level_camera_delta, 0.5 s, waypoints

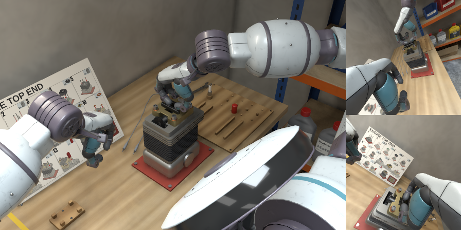R -6 727 900, 1 100 0, -73 1 69, 3, tips 24 41 133, 27 75 135, 8 54 93. L -194 739 718, -1 100 0, -27 0 -96, 12, tips 24 -35 134, 26 -81 136, 9 -54 93. Base. Camera 1786, -1 65 76, 100 1 0

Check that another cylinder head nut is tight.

R494499548499435501501t500500500i500500500m500500500 L500500500t500501500m500500500 B500500500
